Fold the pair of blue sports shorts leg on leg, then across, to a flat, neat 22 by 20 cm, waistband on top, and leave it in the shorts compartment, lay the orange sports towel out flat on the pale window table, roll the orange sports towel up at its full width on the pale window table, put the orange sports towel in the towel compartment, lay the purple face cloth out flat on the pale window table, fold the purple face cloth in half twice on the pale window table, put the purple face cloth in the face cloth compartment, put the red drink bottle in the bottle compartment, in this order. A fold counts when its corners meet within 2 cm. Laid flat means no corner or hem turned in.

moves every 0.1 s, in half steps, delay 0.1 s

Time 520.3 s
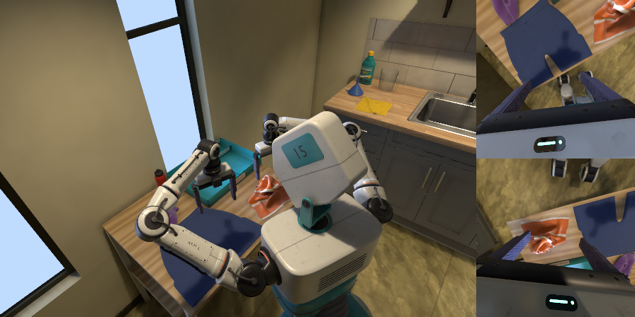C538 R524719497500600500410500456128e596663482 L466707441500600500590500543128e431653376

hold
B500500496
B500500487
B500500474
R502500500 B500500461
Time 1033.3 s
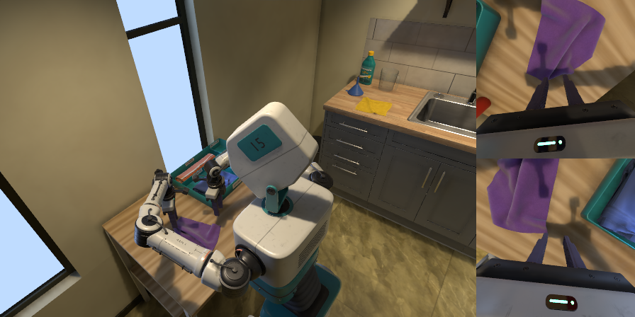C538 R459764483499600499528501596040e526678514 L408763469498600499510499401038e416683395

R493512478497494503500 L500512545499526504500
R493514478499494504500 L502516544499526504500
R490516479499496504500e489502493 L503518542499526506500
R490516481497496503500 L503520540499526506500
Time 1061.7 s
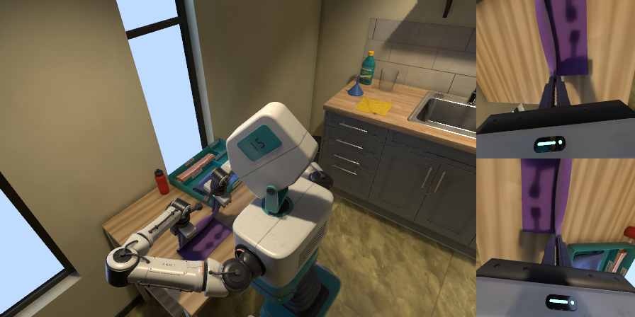C538 R456760479480597517428474564004e526677514 L422760438481597517572525436006e408676359

R523514481505500505500 L525514481503500505500
R523518481505500505500e497496497 L523520481503500505500
R522520483503500505500 L521522482505500505500
R519520482503500505500 L520520484505500505500
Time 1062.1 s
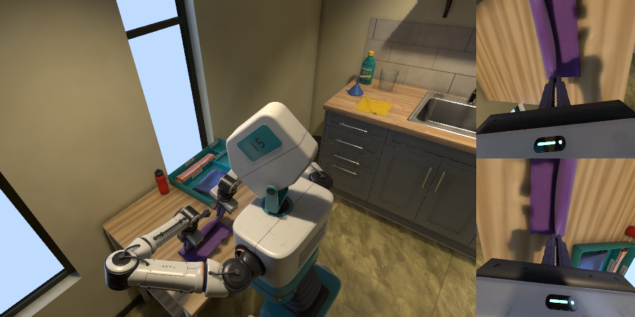C538 R461763474477595521429469563004e525677513 L428763434477595520571530437006e408677358

R518524484505500505500 L520522484503500505500
R518526486505500505500 L518526486503500503500
R517528488503500503500 L515528487503500503500
R515528489503500503500 L515530487503500505500
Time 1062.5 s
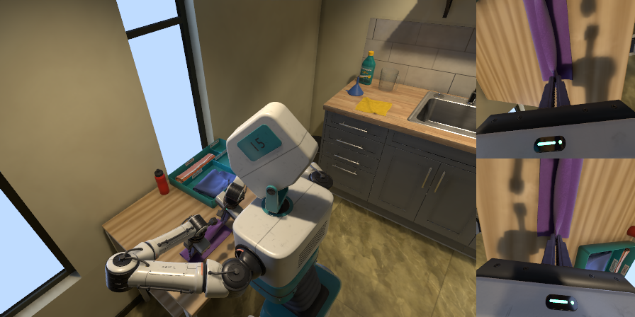C538 R466768470473593524430464562004e523679513 L432768430473594523570535438006e407680358

R512530491503500503500 L512530491503500505500e497514514
R508530492503500505500 L510530492
R506532493 L508532494502500500500
R505532495501500502500 L505532495502500500500
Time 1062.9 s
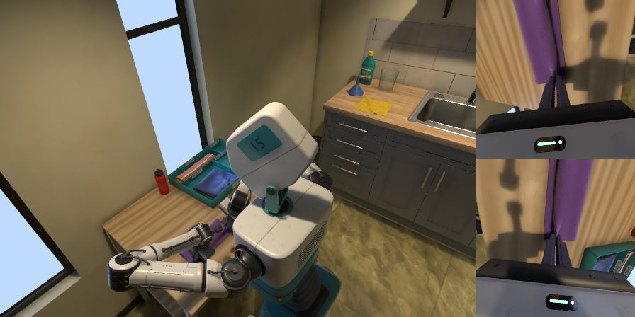C538 R468775468471592526431461561004e521683512 L435775428471592525569538439006e406684361

R502520499 L502518499
R502506500 L502506499
hold
L500502500
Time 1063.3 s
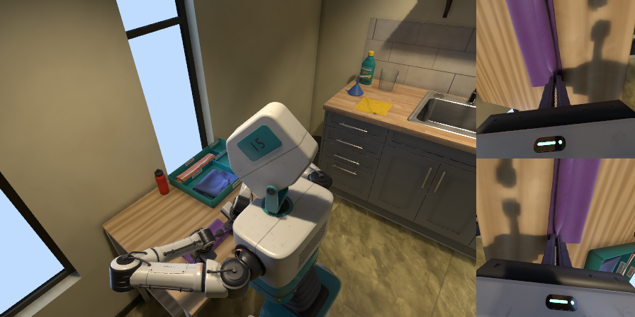C538 R469779467470592526432460561004e519687511 L436779427470592526569539439006e406687362

hold
R498500501 L498500501
R492490506500500498500 L493492504
R487482511 L488482509
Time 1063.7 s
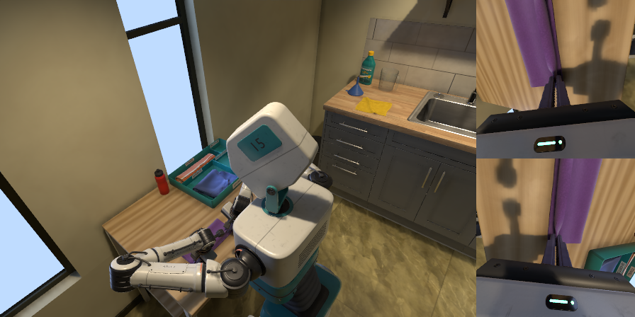C538 R469779467470592526431460561004e519687511 L436779427470592526569539439006e406687362

R485478513499500498500 L487476511
R485476513 L487476513499500498500
R485476511499500498500 L485478513
R486478509499500498500e504480499 L483478512498500500500
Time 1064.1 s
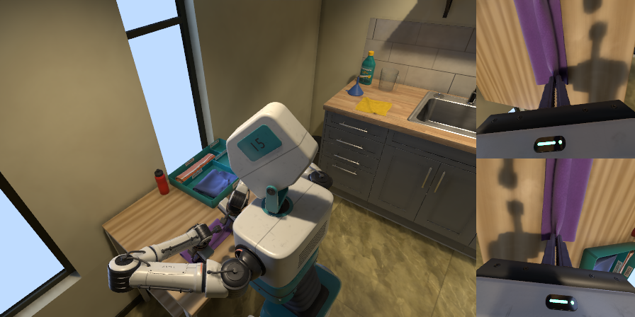C538 R466775470471592525431462561004e521683512 L433775430471592525569538439006e406684360

R485478511499500498500e504482499 L480478516499500498500
R485478511499500498500e504484499 L478478517499500498500
R488482509499500498500 L480482514497500497500
R493490504498500500500 L488488509
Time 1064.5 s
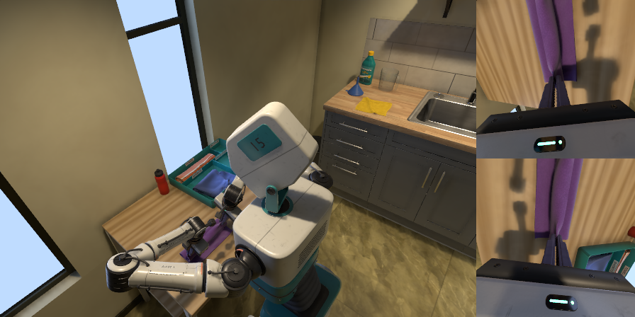C538 R463770472474593524430464562004e522679512 L428770433473593524570536438006e407681359

R498504501501500502500 L495504503501500502500
R503516497505500505500 L503518497506500508500
R508526494506500508500 L508526492508500508500
R510530492508500508500 L510528492506500508500e496518507
